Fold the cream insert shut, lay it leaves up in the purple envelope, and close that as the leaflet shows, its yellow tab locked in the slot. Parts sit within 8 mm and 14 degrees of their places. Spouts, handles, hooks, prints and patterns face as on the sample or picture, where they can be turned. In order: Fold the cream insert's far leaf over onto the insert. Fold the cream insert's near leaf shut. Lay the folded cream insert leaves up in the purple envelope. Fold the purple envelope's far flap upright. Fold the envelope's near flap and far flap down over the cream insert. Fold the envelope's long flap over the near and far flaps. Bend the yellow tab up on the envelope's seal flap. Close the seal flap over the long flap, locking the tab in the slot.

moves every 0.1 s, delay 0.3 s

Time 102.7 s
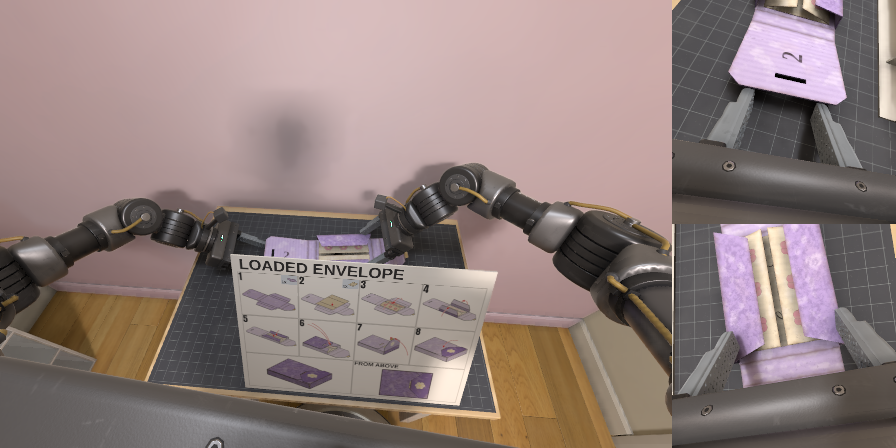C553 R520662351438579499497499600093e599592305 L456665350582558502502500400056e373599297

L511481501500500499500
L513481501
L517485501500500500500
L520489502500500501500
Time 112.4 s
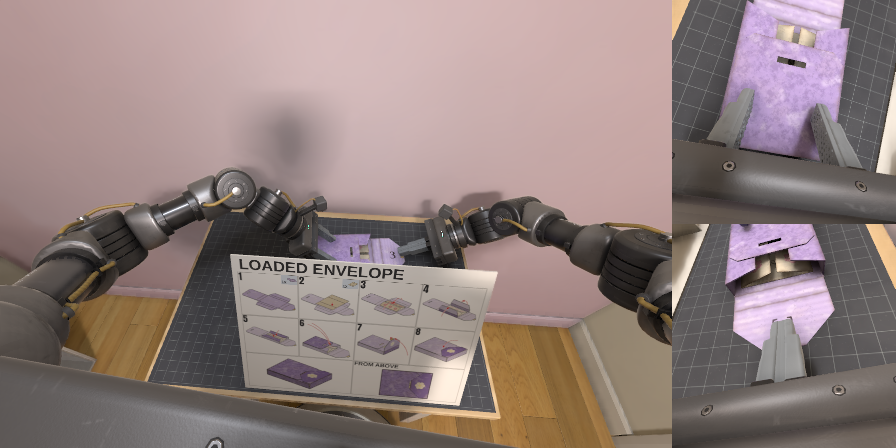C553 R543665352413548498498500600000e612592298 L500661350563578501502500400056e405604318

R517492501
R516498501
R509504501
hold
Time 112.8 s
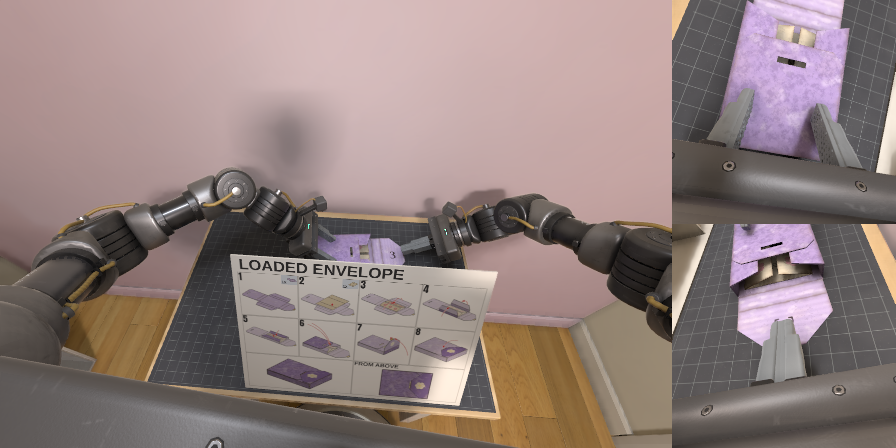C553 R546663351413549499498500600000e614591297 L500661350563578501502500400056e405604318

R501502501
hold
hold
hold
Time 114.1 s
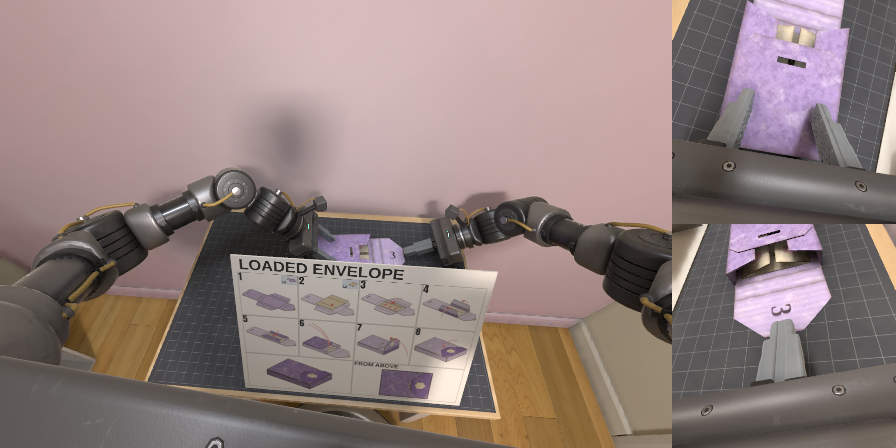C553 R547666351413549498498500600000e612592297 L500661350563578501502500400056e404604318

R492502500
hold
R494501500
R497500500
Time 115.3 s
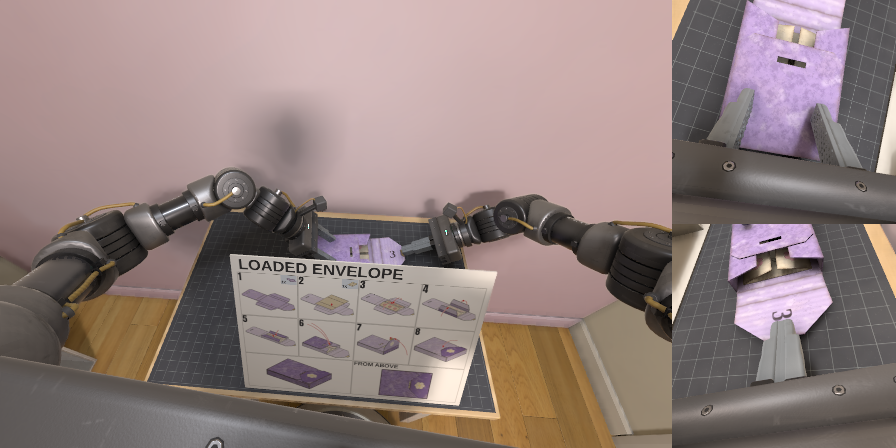C553 R545664351413550498498500600000e613591297 L500661350562578501502500400056e404604318

R486487500500500491500
R487489500500499492500
R489493500500499493500
R498499501
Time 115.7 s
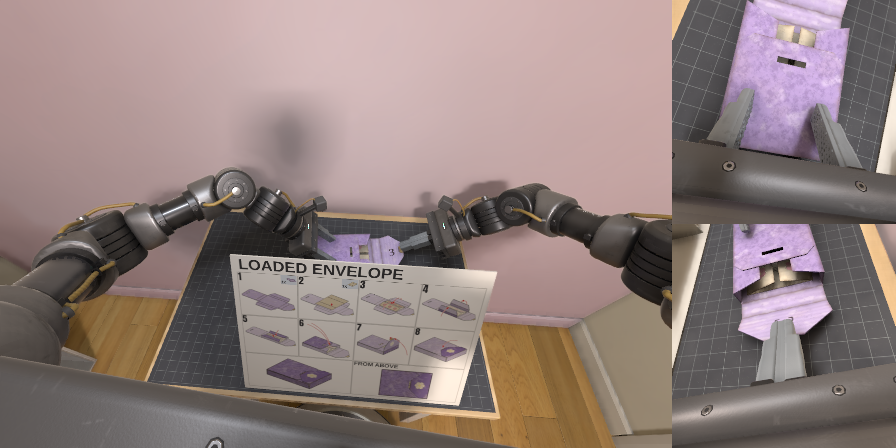C553 R543659351418557499499500600000e616586297 L500661350562578501502500400056e404604318

R507505501500500500500
R519512501500500503500
R525517502500500505500
R522521501500500506500
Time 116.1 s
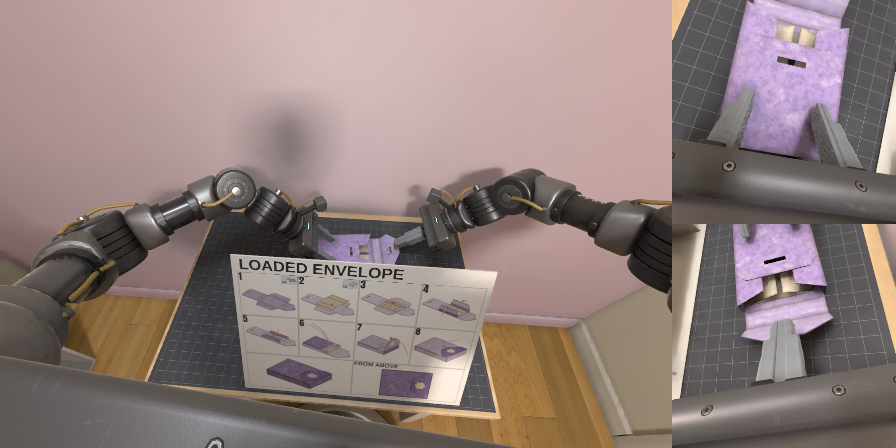C553 R540655351423564498498500600000e617582299 L500661350562578501502500400056e405604318

R513521501500500505500
R505517501
R501511501500500501500
hold
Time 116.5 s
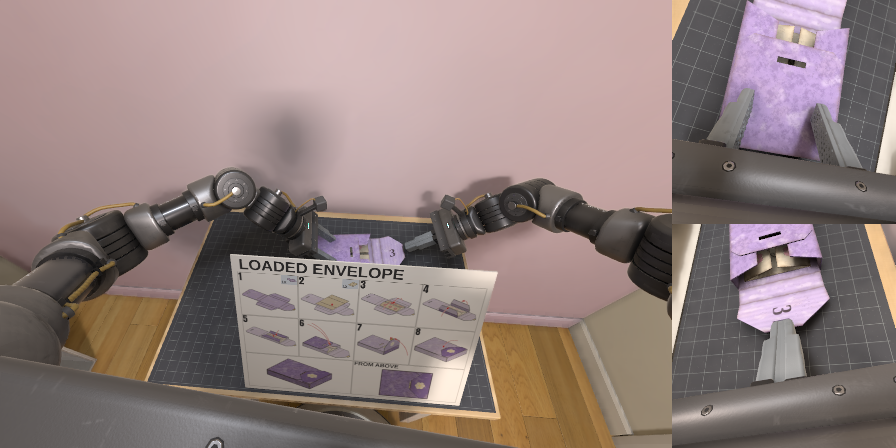C553 R548661351420559498498500600000e617585298 L500661350562578501502500400056e404604318

hold
hold
R500501501
hold
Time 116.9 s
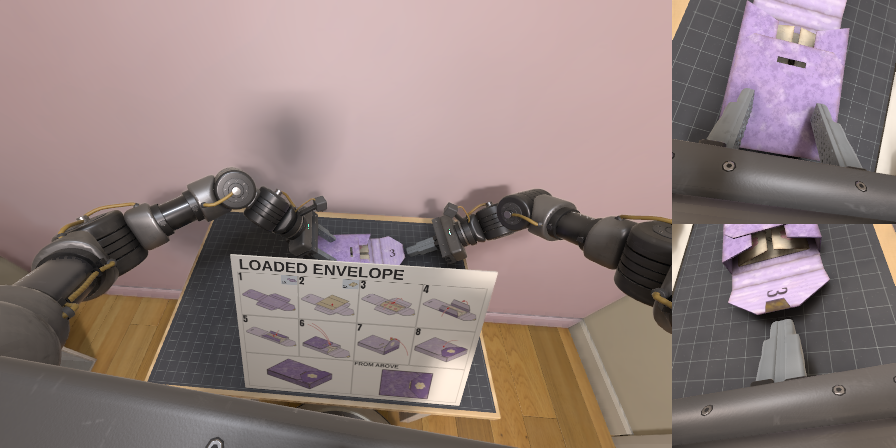C553 R549666351418557498498500600000e615588298 L500661350563578501502500400056e405604318

R498501501
R496500500
R493500500
R489501500
R486498501
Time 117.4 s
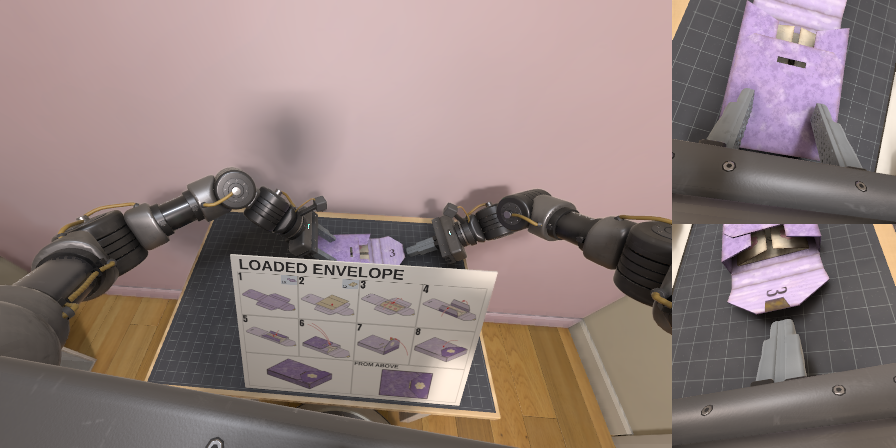C553 R549666351418557498498500600000e614588298 L500661350562578501502500400056e404604318

R484493500
R485488500
R485486500500500498500
R484486501500500495500
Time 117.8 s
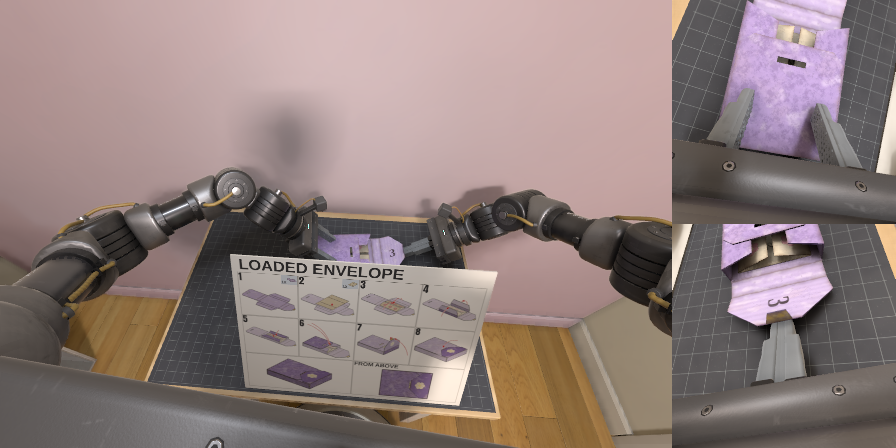C553 R545666351418557498498500600000e613589298 L500661350562578501502500400056e404604318

R482486501500500492500
R481487500500500491500
R480488500500500491500
R480491500500500491500e491493507
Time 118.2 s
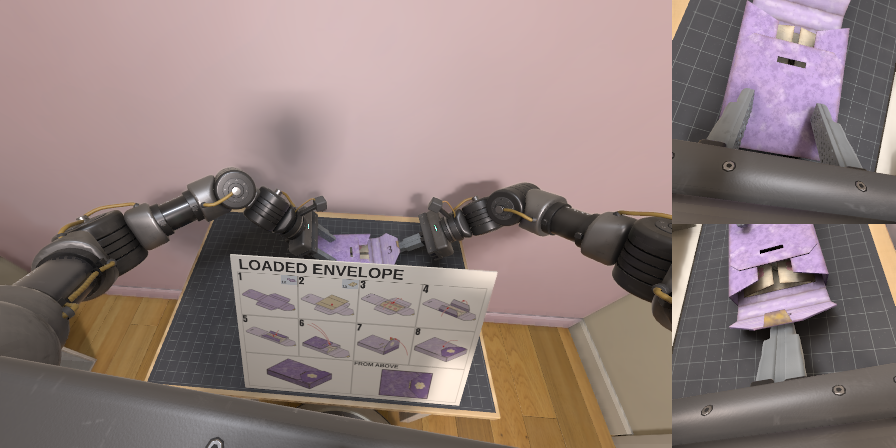C553 R539661351420560498498500600000e614587299 L500661350562578501502500400056e404604318

R480494500500500492500
R479496500500500494500
R480499500500500496500
R480501499500500496500
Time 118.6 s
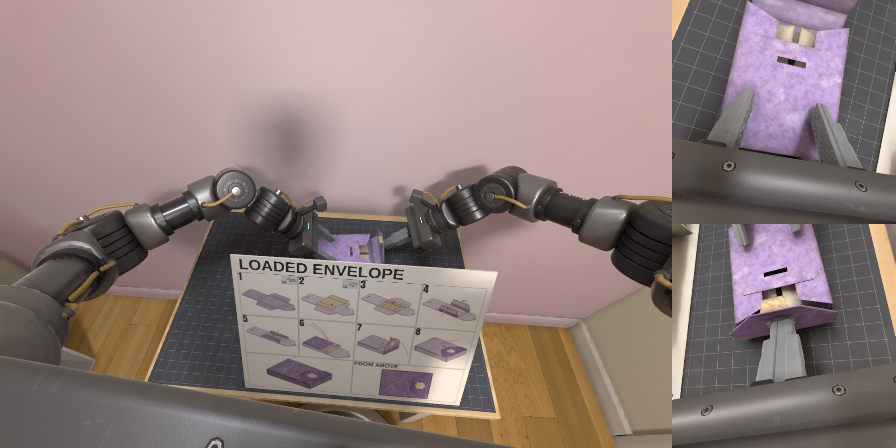C553 R531656351428569499498500600000e612582302 L500661350563578501502500400056e404604318

R481502500500500496500
R484504500500500495500
R489508501500500495500
R494510501500500496500
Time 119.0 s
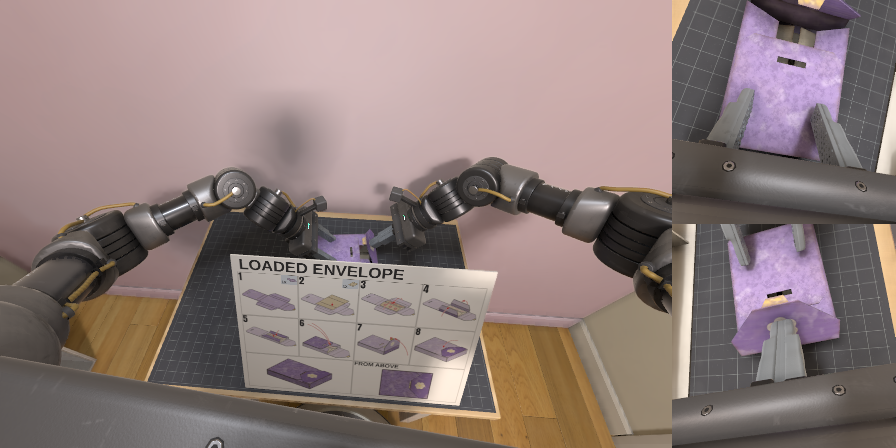C553 R524655351432574499498500600000e607581306 L500661350563578501502500400056e404604318

R498510501
R501507500500500499500
R502505500
hold
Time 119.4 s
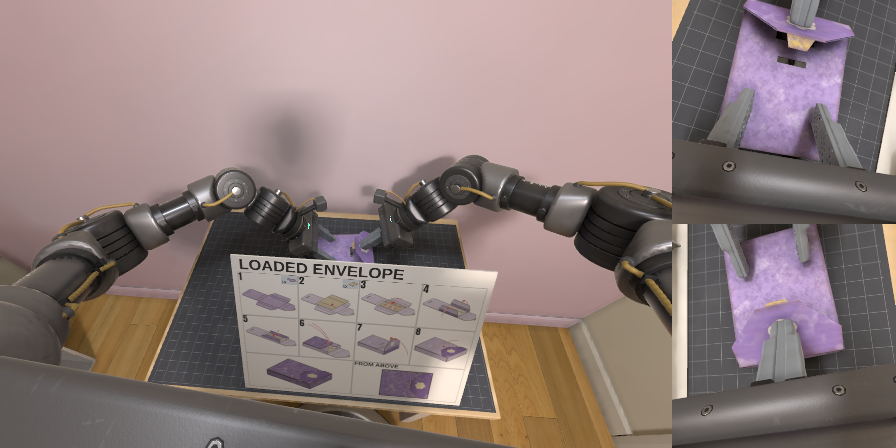C553 R519657351438578499498500600000e601581308 L500661350563578501502500400056e405604318

R502502501
R501501501
hold
hold
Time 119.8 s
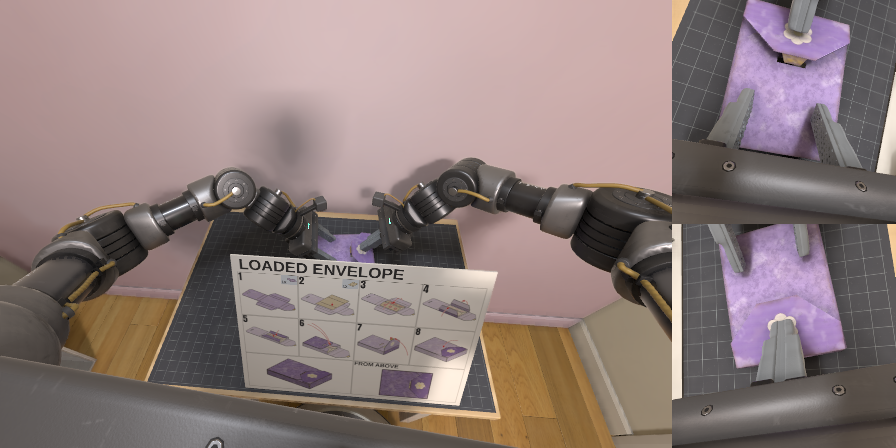C553 R519659351438579499498500600000e600582308 L500661350563578501502500400056e404604318

R502501501
R503501501
R503501501
hold
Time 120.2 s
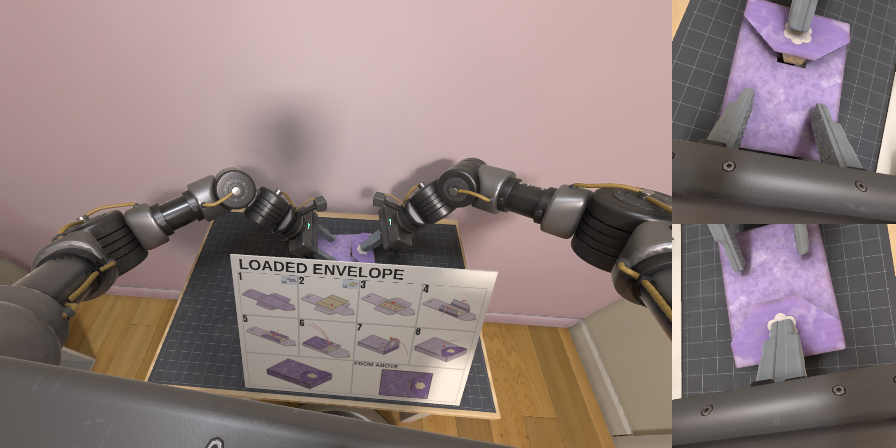C553 R519659351438579499498500600000e600582308 L500661350563578501502500400056e404604318

hold
hold
hold
R499502500
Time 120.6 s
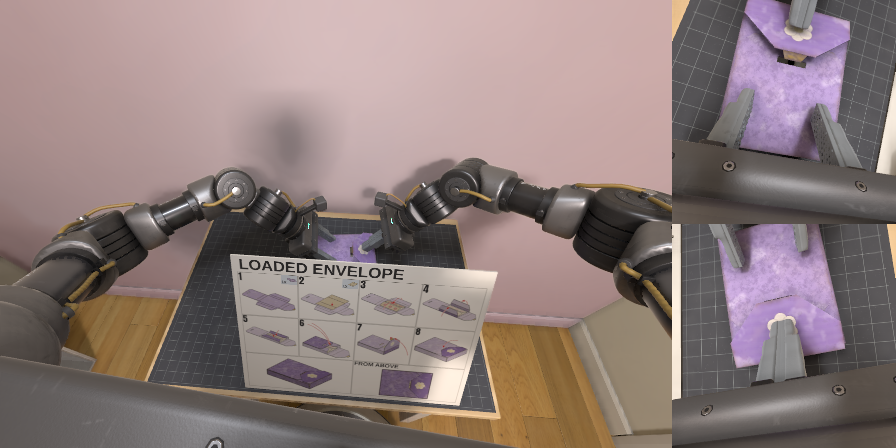C553 R520659351438579499498500600000e601582308 L500661350563578501502500400056e404604318

R498503500
R497504500
R496503500
R495502500
R495502500
R496502501
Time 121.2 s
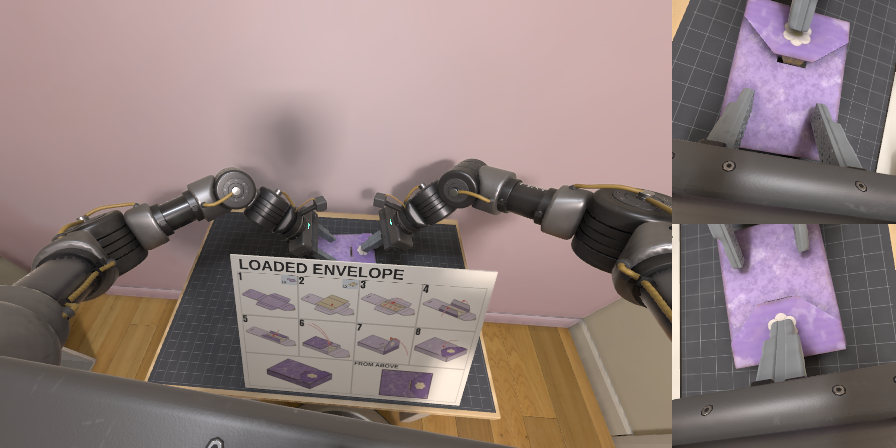C553 R519660351438579499498500600000e600582308 L500661350563578501502500400056e404604318

R496503501
R495503501
R494504500
R494504500
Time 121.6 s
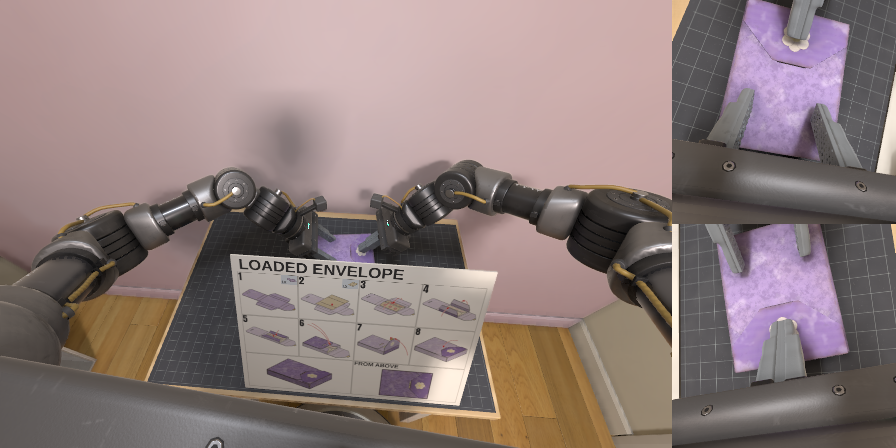C553 R518660351438579499498500600000e599583308 L500661350562578501502500400056e404604318

R494504500
R494505500
hold
hold
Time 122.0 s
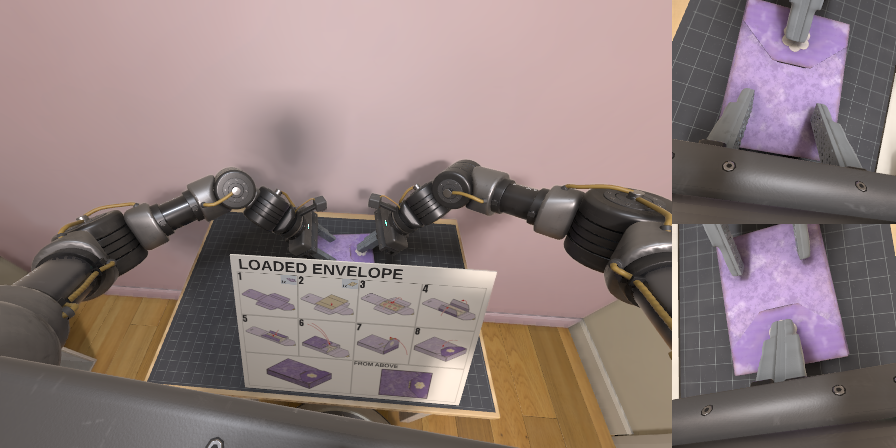C552 R517661351439579499498500600000e598583309 L500661351562578502502500400056e404604318

hold
R496498500 L500498500
R496492500 L500492500
R498488501 L499487500
R502485500500500501510 L497485500500500500503
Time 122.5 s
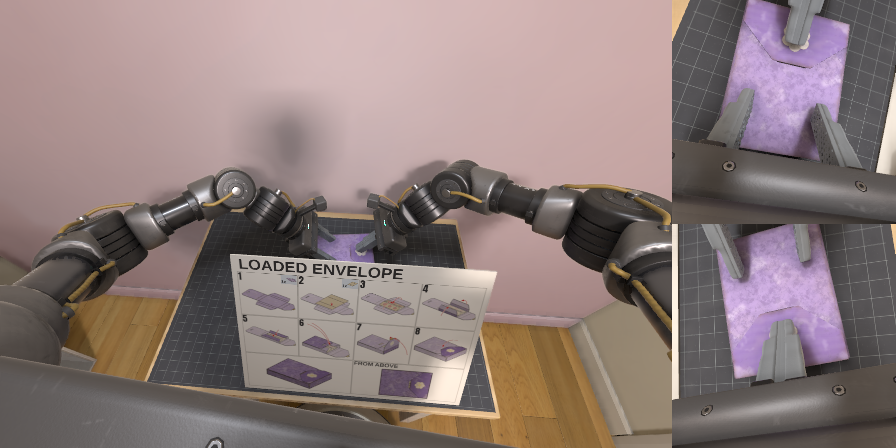C552 R516661351439579499498500600000e598583309 L500661351562578502502500400056e404604318

R508480499500500502509 L491479499500500499500
R514475500500500502525 L483472500500500498507
R520475501500500502500 L472469500500500497500
R522477501500500503531 L466470499500500496509
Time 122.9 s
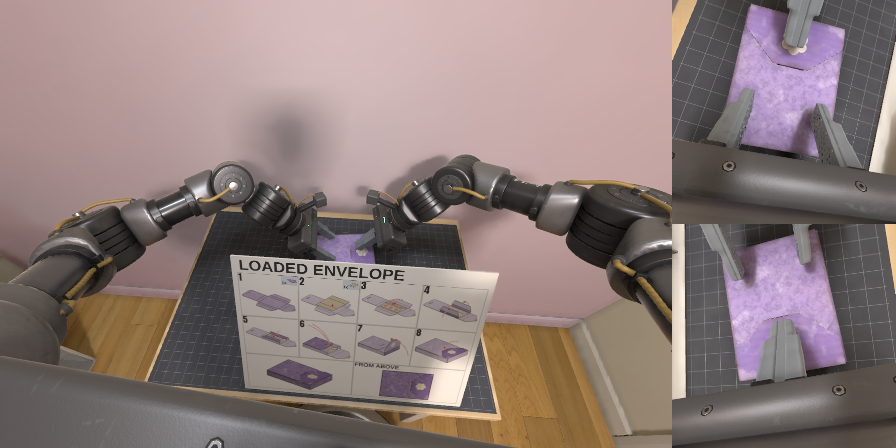C553 R516657351438579498498500600000e599581309 L500657350562579501502500400058e404602319

R524480501 L463474498500500496500
R525482500500500502519 L466478498500501496505
R524485500500500502500 L475486499500501497500
R523488501500500503518 L485493500
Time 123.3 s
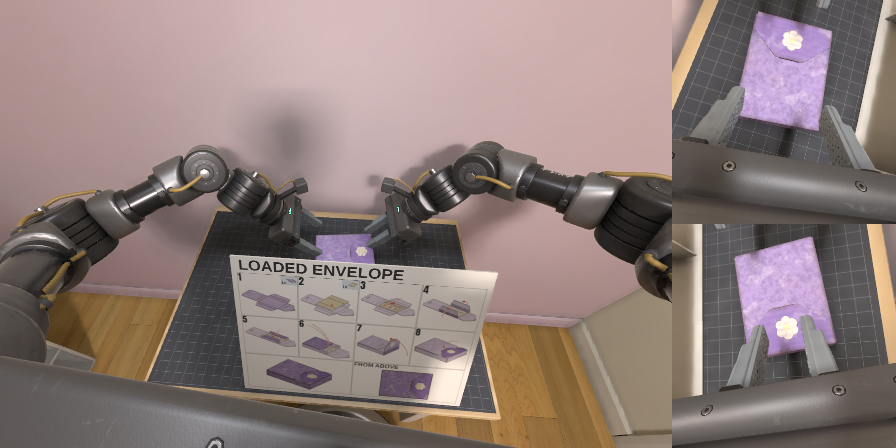C553 R522647351436577499498500600039e607576307 L490646350565576502502500400074e393596317

R518491501500500503500 L495498500500500499500
R513494500499500503507
R507497500
R502499500
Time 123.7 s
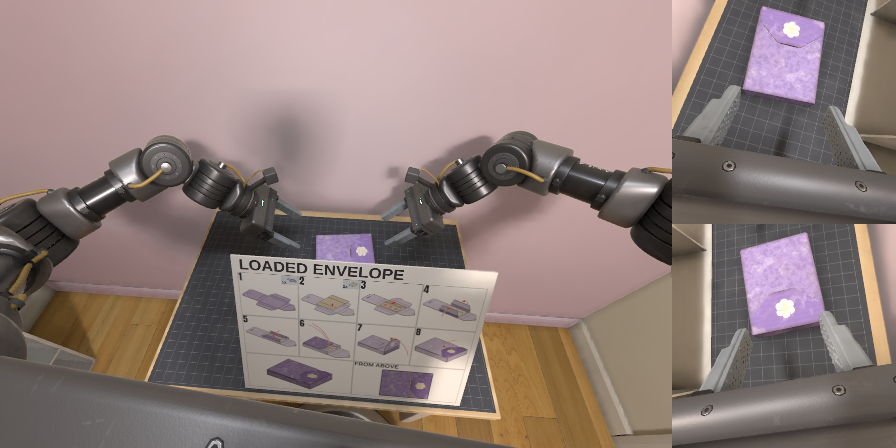C553 R532641351434575499498500600073e615572303 L480639350568573502502500400079e384592313

hold
R500500500
L500500500
hold
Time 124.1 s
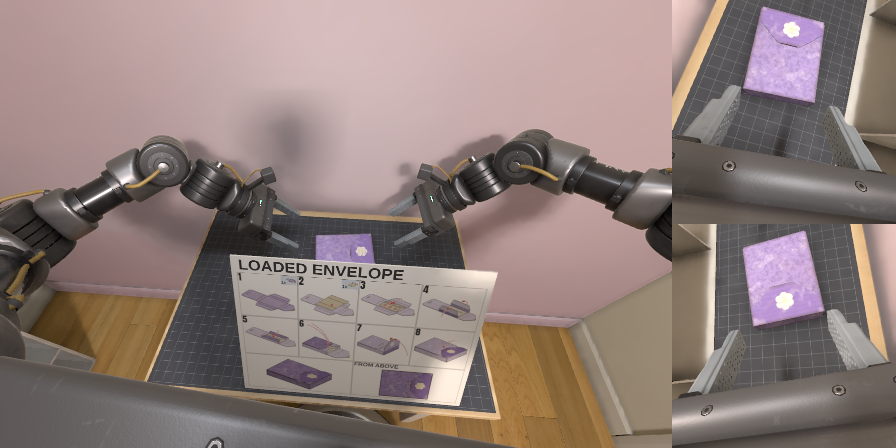C553 R535639351432573499498500600080e617572302 L479639350568573502502500400079e383592312

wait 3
R500499499 L499500499
hold
hold
L500499500
hold
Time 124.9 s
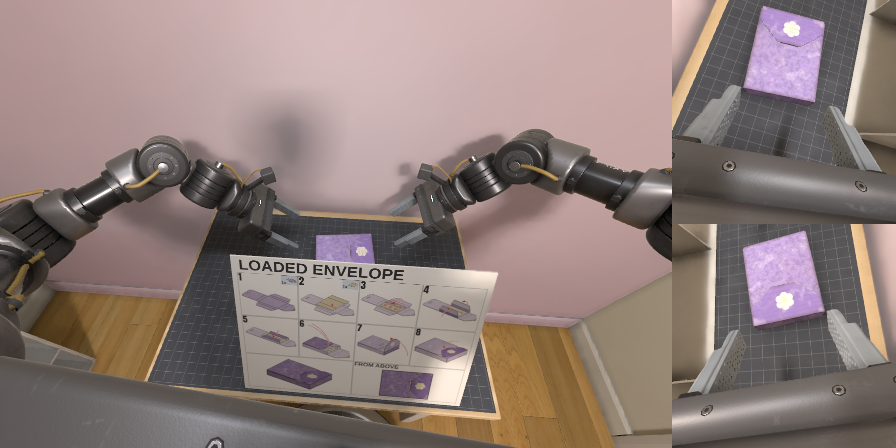C553 R535639351432573499498500600080e618572302 L479639350568573502502500400079e383592312

hold
hold
hold
hold
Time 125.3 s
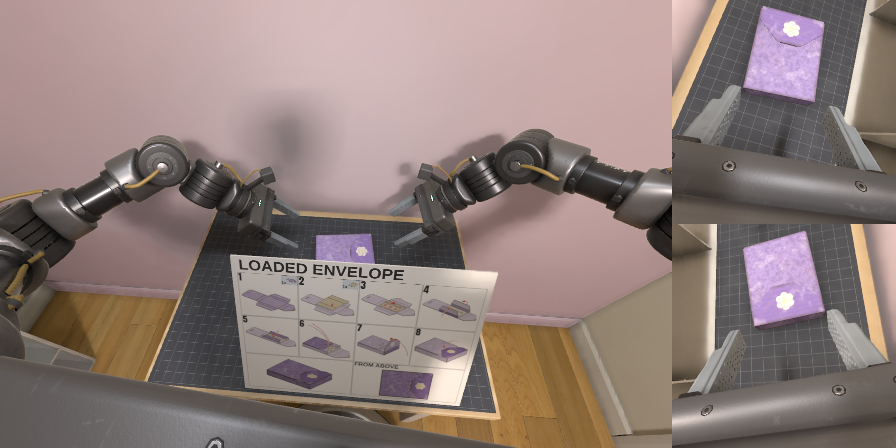C553 R535639351432573499498500600080e618572302 L479639350568573502502500400079e383592312

hold
hold
hold
hold
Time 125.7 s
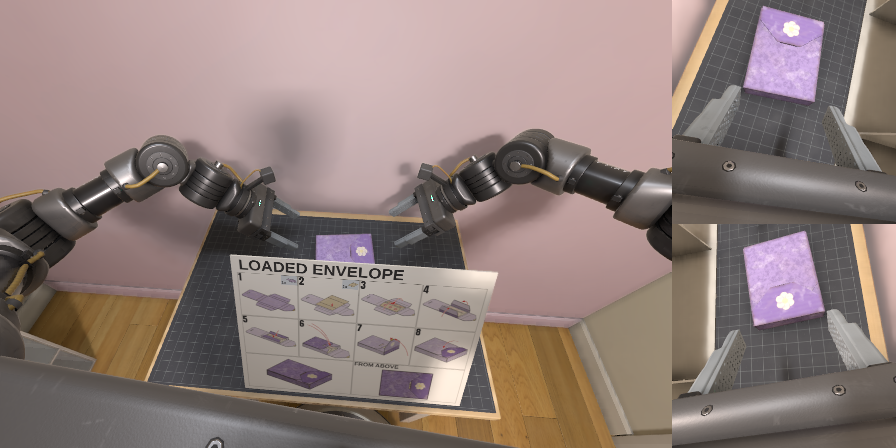C553 R535639351432573499498500600080e618572302 L479639350568573502502500400079e383592312

done
